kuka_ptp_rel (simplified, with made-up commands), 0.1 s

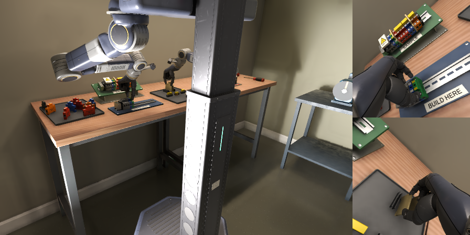R joints 70 50 -75 92 46 -63 6, 542 -324 885, 3 1 -100, 99 12 3, 21, tips 15 21 124, 15 71 125, 7 44 72, -10 40 63, -21 39 57. L joints 28 64 -104 116 21 -90 90, 417 41 890, 5 0 -100, -100 0 -5, 23, tips 15 -21 125, 15 -73 126, 6 -43 73, -10 -41 62, -21 -38 57. Torso joints 591. Base. Camera -579 570 1235, 70 -60 -39, -65 -76 3

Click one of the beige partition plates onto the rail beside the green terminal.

R: PTP_REL {A1 -0.33, A2 0.58, A3 0.57, A4 0.61, A5 0.27, A6 -0.94, A7 0.54}
R: GRIP(6.1)
R: SET_thumb({thumb_x 0.1, thumb_y 1.6, thumb_z -0.4})
R: SET_index({index_x 0.4, index_y -0.9, index_z -0.1})
R: SET_middle({middle_x 0.0, middle_y 0.0, middle_z -1.2})
R: SET_ring({ring_x 0.0, ring_y 0.0, ring_z -2.3})
R: SET_little({little_x 0.0, little_y 1.0, little_z -1.3})
L: PTP_REL {A1 0.27, A2 0.56, A3 0.84, A4 0.92, A5 0.85, A6 -0.75, A7 -0.37}
L: GRIP(23.1)
L: SET_ring({ring_x 0.0, ring_y -0.1, ring_z 1.6})
